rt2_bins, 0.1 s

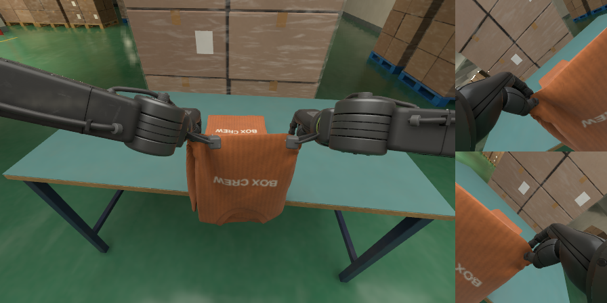R 499 -160 276, 30 2 -95, 95 3 30, 1, tips 13 36 103, 18 51 107, 0 48 106, -10 40 102, -23 41 92. L 504 74 276, 31 -2 -95, -95 7 -31, 0, tips 17 -40 101, 16 -52 106, 4 -47 104, -11 -43 102, -23 -44 92. Base. Head 0 42. Camera 137 0 567, 74 0 -67, 0 -100 0

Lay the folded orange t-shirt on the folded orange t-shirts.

0 128 128 128 128 128 128 255 128 128 128 128 128 128 128 128 128 128 128 128 128 128 128 128 128 128 128 128 128 255 128 128 128 128 128 128 128 128 128 128 128 128 128 128 128 131 128 128 128 128
